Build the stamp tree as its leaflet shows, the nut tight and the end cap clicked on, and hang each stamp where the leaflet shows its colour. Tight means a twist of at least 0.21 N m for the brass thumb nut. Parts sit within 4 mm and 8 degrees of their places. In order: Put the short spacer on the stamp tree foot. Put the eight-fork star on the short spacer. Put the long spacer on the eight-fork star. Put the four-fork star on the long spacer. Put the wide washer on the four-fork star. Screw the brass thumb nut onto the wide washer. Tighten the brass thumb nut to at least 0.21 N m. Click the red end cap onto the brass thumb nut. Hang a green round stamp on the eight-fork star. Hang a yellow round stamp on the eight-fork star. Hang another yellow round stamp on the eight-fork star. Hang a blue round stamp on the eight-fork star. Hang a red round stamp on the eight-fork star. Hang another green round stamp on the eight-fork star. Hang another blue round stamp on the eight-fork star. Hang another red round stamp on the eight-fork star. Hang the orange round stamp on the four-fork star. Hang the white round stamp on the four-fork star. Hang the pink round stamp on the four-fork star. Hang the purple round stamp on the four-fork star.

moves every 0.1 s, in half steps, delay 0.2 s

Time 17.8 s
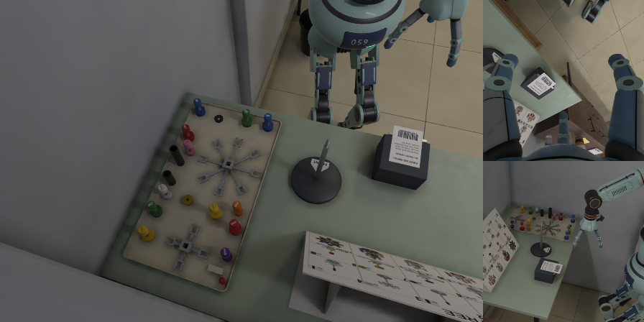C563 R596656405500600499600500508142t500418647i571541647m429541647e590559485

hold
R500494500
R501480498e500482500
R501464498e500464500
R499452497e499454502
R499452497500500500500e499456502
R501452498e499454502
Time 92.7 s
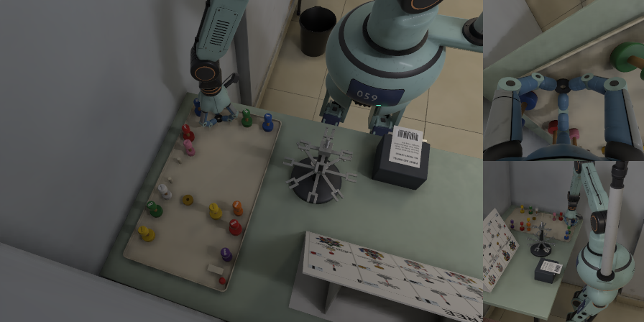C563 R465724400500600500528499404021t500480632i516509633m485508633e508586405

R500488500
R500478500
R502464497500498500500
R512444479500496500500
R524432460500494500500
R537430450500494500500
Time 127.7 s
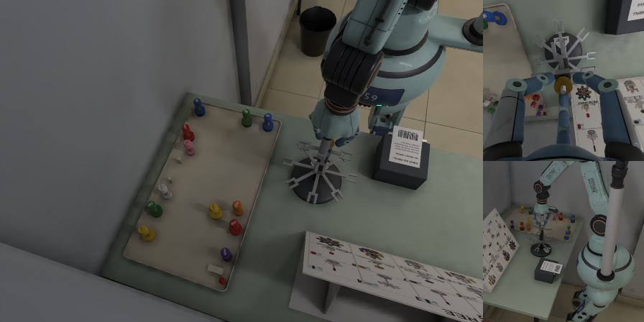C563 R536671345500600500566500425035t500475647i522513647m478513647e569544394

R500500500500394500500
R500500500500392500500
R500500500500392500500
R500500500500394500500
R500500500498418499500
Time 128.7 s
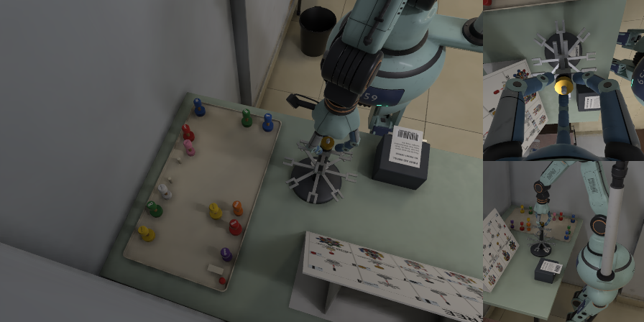C563 R536671345500600500580500560035t500475647i522513647m478513647e569544394

Rt500506500i495496500m505497500
Ri499499500m505497500
Rt500502499i497498498m501499499
Rt500505497i493496496m505497497
Rt500509496i488493494m509495495
Rm510495495
Ri489493495
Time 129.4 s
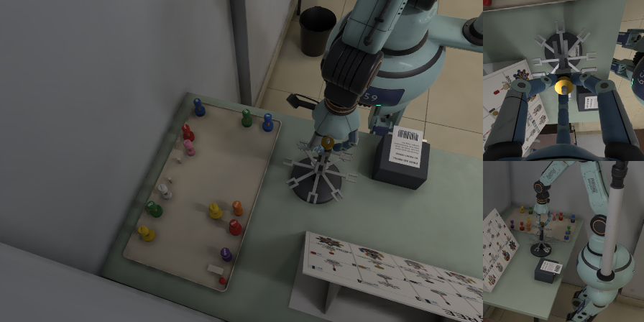C563 R536671345500600500580500560024t500481647i518511647m482510646e569544394

hold
Ri488493495
Rt500509497
R500498500500524500500t500509496i488492494m510495495
R500500500500568500500
R500500500500596500500m510494495
R502498501500604500500
R502500501502606501500
R502500501502606501500
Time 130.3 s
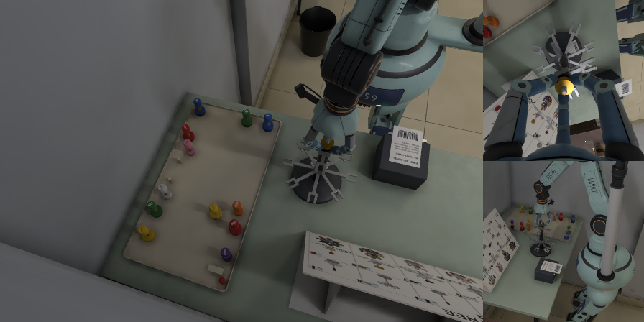C563 R535672345500600500598500521023t500481647i518510647m483510646e569544394

R501498498500606500500
R501500498500606500500
R500500500500608500500
R503498499500606500500
R503500499500608500500
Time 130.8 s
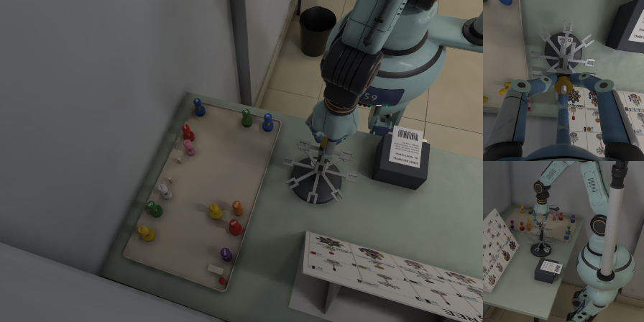C563 R535672345500600500569500428023t500480647i518509647m483509646e569544394

R501500498500608500500
R501498498500608500500
R501500498500606500500
R501500498502608501500
R501498498502608501500
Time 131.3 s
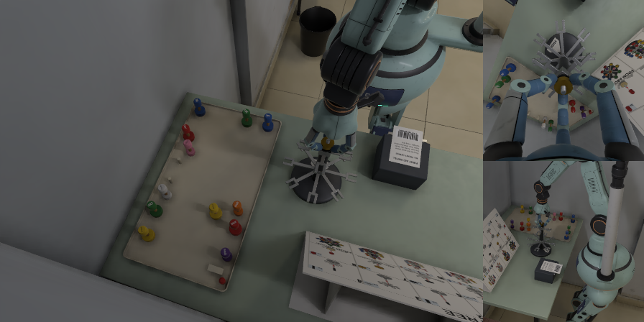C563 R535672345500600500476500403023t500480647i517509647m483509646e569544394

R501500498499606502500
R501500498499608502500
R501498498500608500500
R501500498500606500500
R499500497500606500500
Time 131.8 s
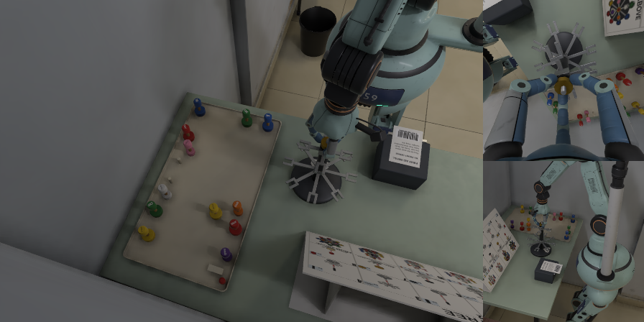C563 R536672346500600500405500470023t500480647i517510647m482509646e569544394

R499498497500608500500
R499500497501608503500
R499500497501608503500
R501498498500606500500
R498500499500604500500
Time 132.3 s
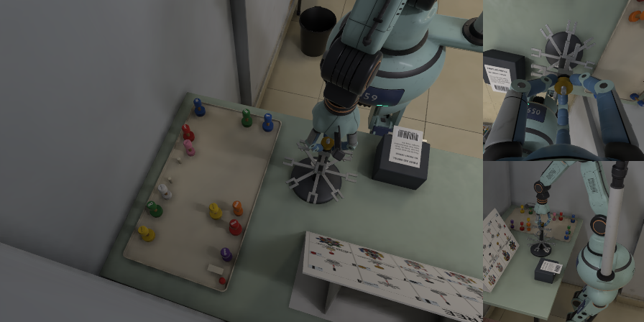C563 R536672346500600500424500564023t500481647i517510647m482509646e569544394

R498500499500608500500
R500498500502608501500
R500500500502582501500
R500500500500540500500
R500498500500510500500
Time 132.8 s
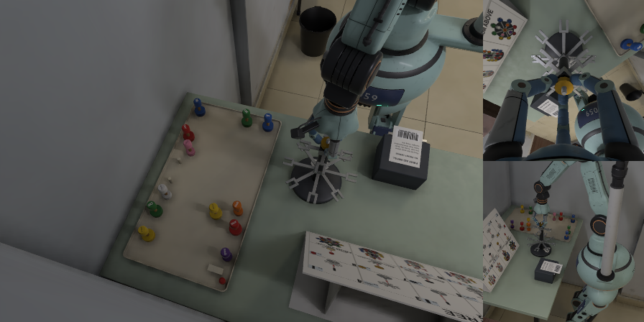C563 R536672345500600500514500599023t500481646i517510647m483509646e569544394

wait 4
Rt500507497i491494496m508496497
Rt500502499i497498499m503499499
Rt500499500i501500500m499501500
R500500500t500497500i503501500m497501500
Rt500496500i504502500m496502500
hold
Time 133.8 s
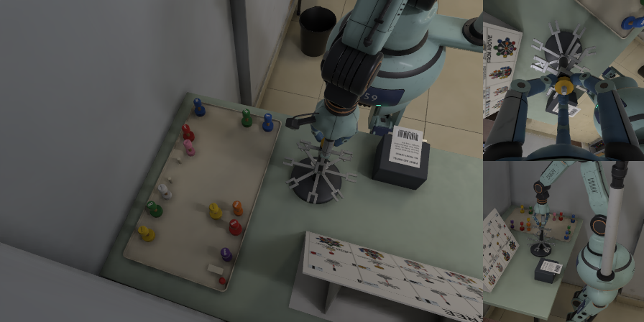C563 R536672345500600500531500595025t500480647i518511647m482510646e569544394

Rt500497500m499501500
Rm499501500
hold
hold
R500500500500492500500
R500500500500454500500
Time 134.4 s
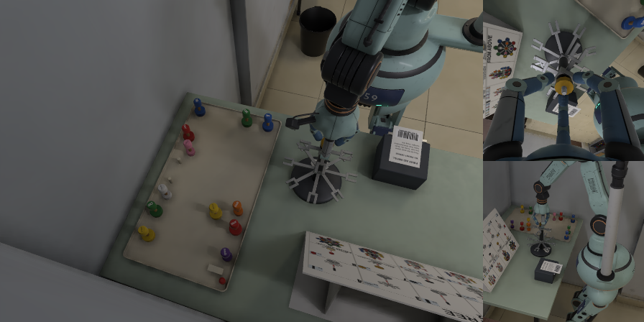C563 R536672345500600500531500595034t500475647i522513647m478512646e569544394

R500500500500414500500
R500500500498398499500
R500500500498392499500
R500500500500394500500
R500500500500394500500
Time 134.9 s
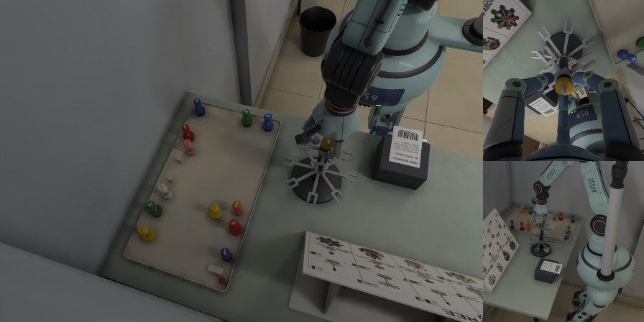C563 R536672345500600500478500598035t500475647i522513647m478512646e569544394

R500500500498394499500
R500500500498394499500
R500500500500394500500
R500500500500392500500
R500500500501392498500
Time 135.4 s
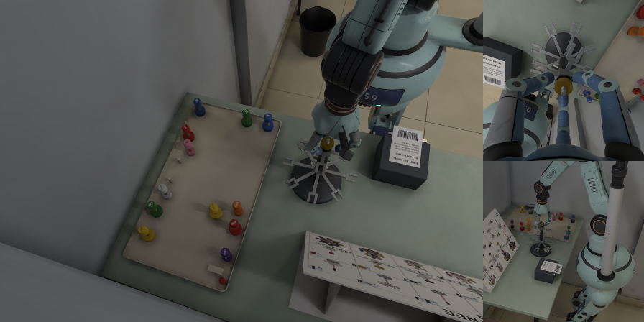C563 R536672345500600499406500533035t500475647i522513647m478512646e569544394

R500500500501394498500
R500500500500394500500
R500500500498392499500
R500500500498392499500
R500500500500392500500
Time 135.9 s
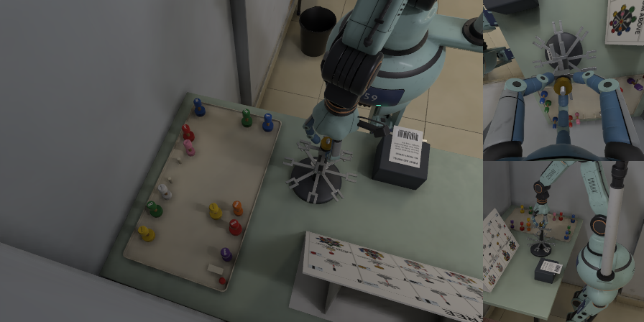C563 R536672345500600500422500438035t500475647i522513647m478512646e569544394

R500500500500394500500
R500500500500394500500
R500500500500392500500
R500500500500392500500
R500500500500394500500
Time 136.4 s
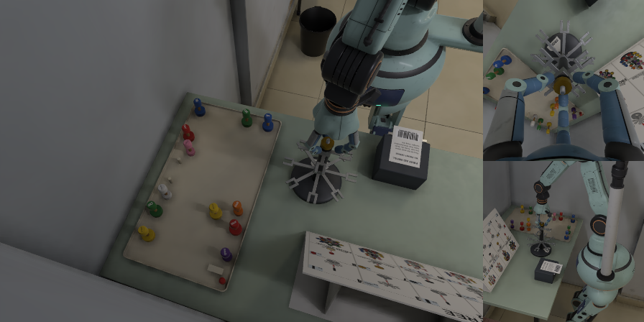C563 R536672345500600500511500401035t500475647i522513647m478512646e569544394

R500500500500392500500
R500500500500392500500
R500500500500394500500
R500500500500394500500
R500500500500392500500
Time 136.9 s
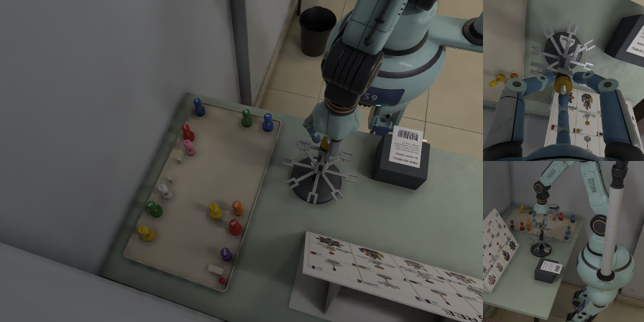C563 R536672345500600500590500457035t500475647i522513647m478512646e569544394

R500500500500390500500
R500500500501402498500
R500500500501440498500
R500500500498478499500
hold
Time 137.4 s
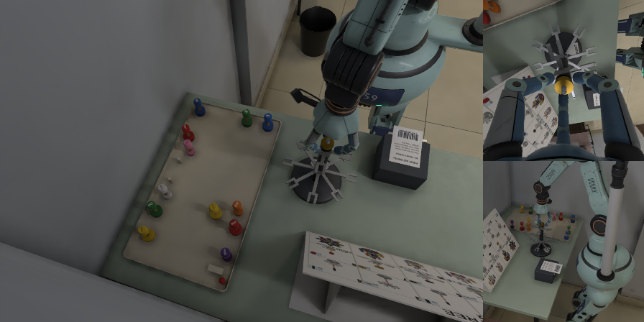C563 R536672345500600500585500552035t500475647i522513647m478512646e569544393

Rt500505500i494497499m504498500
hold
Rt500505500m504498500
Rt500505500i500500499m504498500
Rt500501500m504498500
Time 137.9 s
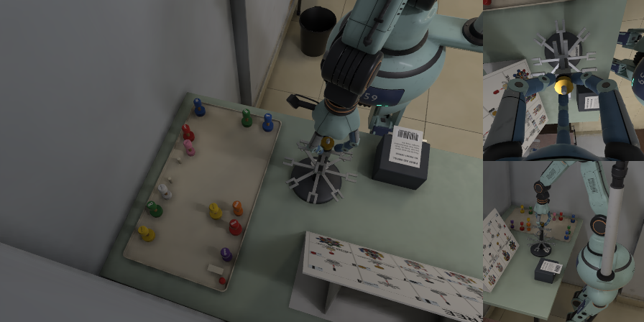C563 R536672345500600500580500560028t500478647i519511647m480511647e569544394

Rt500503498i495497498m503498498
Rt500506497i490494496m507496496
hold
Rm507496497
Ri492495497
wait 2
R500500500500506500500
R500500500500544500500
R500500500502586501500
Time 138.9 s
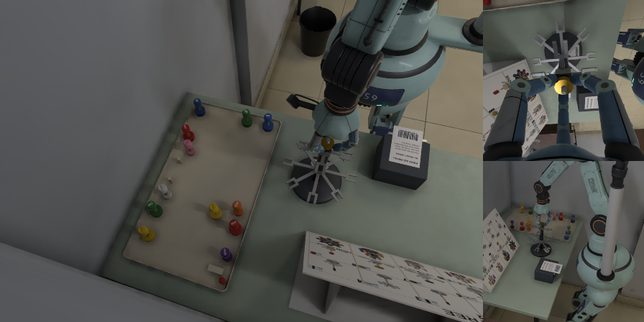C563 R536672345500600500580500560024t500480646i518511646m483510646e569544394

R500500500502602501500
R500500500500606500500t500507497i490495496m508495496
R500500500500606500500t500508496i489495495m509494495
R500500500500608500500t500509496i488494495m510494495
R500500500500606500500
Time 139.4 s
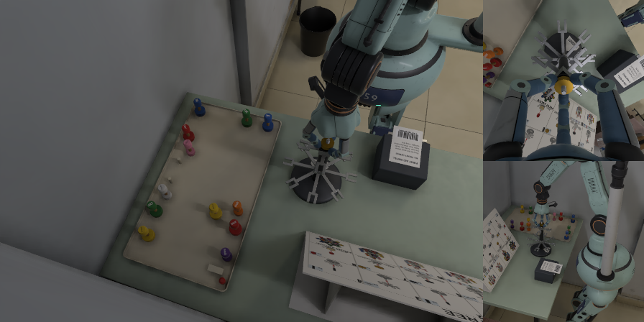C563 R536672345500600500598500481024t500480646i518510646m483510646e569544394

R502500501502608501500
R502500501502608501500
R500500500500606500500
R500500500500608500500
R503500499500608500500
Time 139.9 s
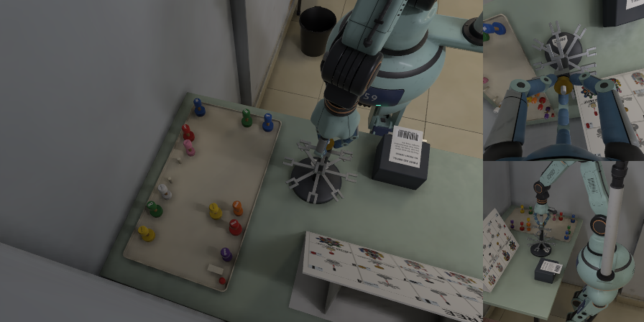C563 R535672345500600500537500407024t500480646i517510646m483510646e569544393

R503500499500610500500
R501500498500606500500
R501500498502608501500
R501500498502606501500i491494495
R501500498500608500500
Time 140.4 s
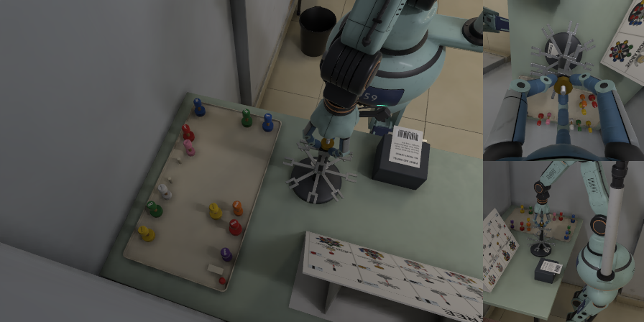C563 R535672345500600500440500420024t500480646i517510646m482509646e568544394

R501500498499608502500
R501500498499608502500
R501500498500608500500
R501500498500606500500
R499500497502606501500
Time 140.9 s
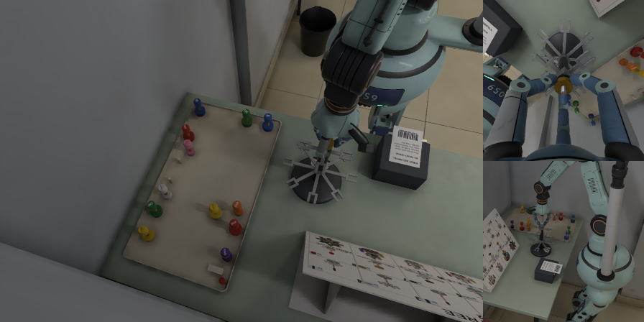C563 R536672346500600500400500509024t500481646i517510646m483510646e569544394

R499500497500606500500
R499500497499606502500
R499500497501606503500
R499500497500606500500
R499500497500606500500
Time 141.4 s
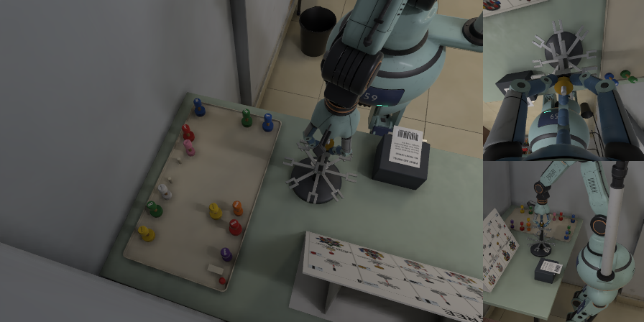C563 R536672346500600500455500589024t500481646i518510646m483510646e569544394

R498500499500600500500
R498500499500562500500i489494496m510492495
R498500499500524500500
hold
hold
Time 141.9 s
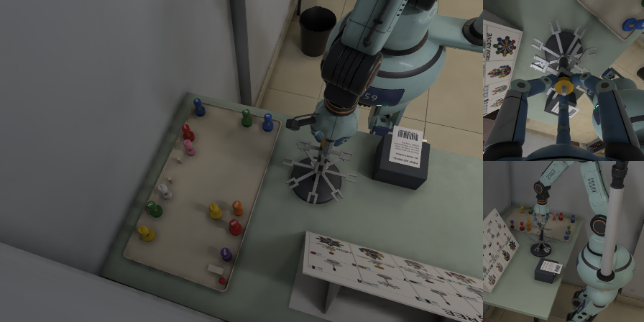C563 R536672345500600500531500595024t500481646i518511646m483510646e568544393

Rt500506497i492495496m508495496
Rt500502499i497498499m503498499
Rt500499500i501500500m499501500
Rt500497500i503502500m497501500
R500500500t500496500i503502500m497502500
hold
Rt500498500i502501500
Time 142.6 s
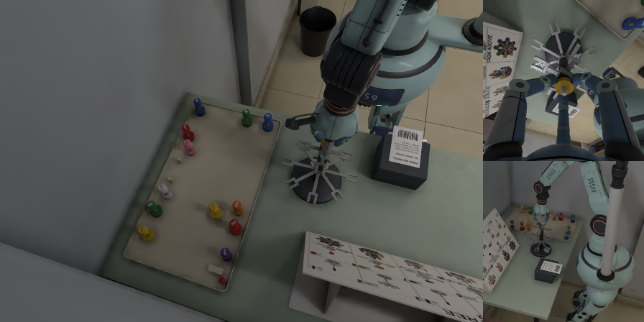C563 R536672345500600500531500595029t500479646i519512647m480511646e568544393

Rt500498500i501500500
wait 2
R500500500500492500500m499500500
R500500500500454500500
R500500500500414500500
R500500500500398500500
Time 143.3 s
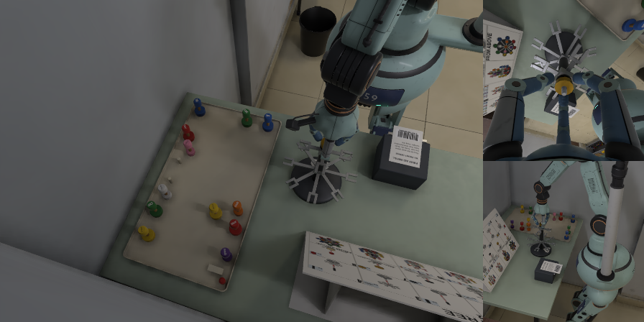C563 R536672345500600500524500597034t500475646i522513647m478513647e568544393

R500500500500394500500
R500500500498396499500
R500500500498394499500
R500500500500392500500
R500500500500392500500
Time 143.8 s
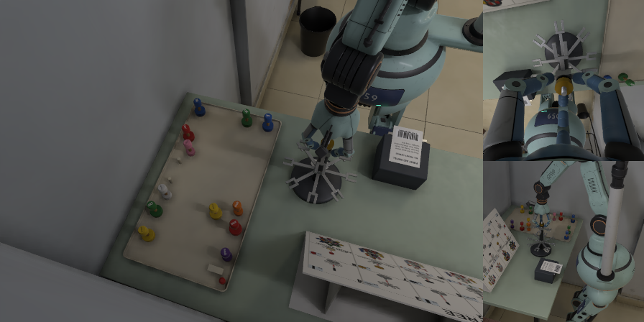C563 R536672345500600500434500575034t500475646i522513647m478512647e569544393

R500500500501394498500
R500500500501392498500
R500500500498394499500
R500500500498392499500
R500500500500392500500
